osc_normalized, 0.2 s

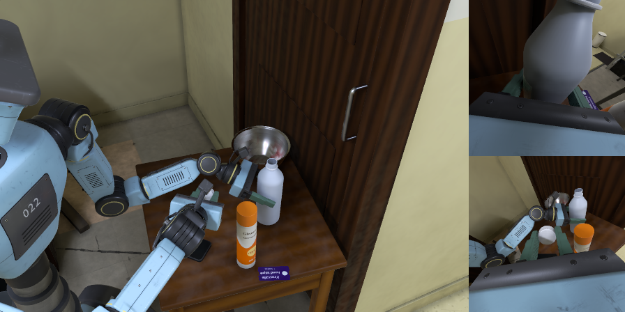R 366 269 970, -17 90 -39, 99 15 -7, 32. L 470 495 793, 93 9 -34, 10 -100 0, 72. Camera 727 -443 1818, -28 69 -67, 93 37 -1

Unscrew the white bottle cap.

[0.044, 0.030, 0.012, 0.123, 0.444, -0.126, 0.99, 0.209, 0.129, -0.010, -0.003, 0.001, 0.152, -0.19]
